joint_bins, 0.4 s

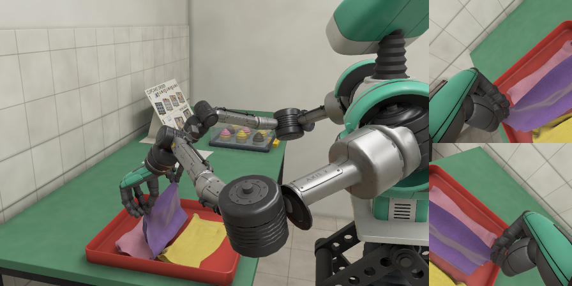R joints 60 31 -55 96 37 -79 44, 573 -87 137, -3 1 -100, 99 13 -3, 0, tips 16 31 123, 21 44 123, 5 43 124, -13 47 122, -28 49 109. L joints 71 41 -70 98 46 -71 50, 572 115 137, -3 -1 -100, -99 11 3, 0, tips 15 -35 123, 21 -47 124, 4 -44 124, -13 -47 121, -28 -49 109. Torso joints 280. Base. Camera 190 903 585, 24 -92 -30, -97 -25 2

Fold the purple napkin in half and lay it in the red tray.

126 123 125 116 126 134 124 0 128 128 128 128 128 128 128 128 128 128 128 128 128 128 128 124 122 127 115 129 134 123 0 128 128 128 128 128 128 128 128 128 128 128 128 128 128 128 128 128 128 128
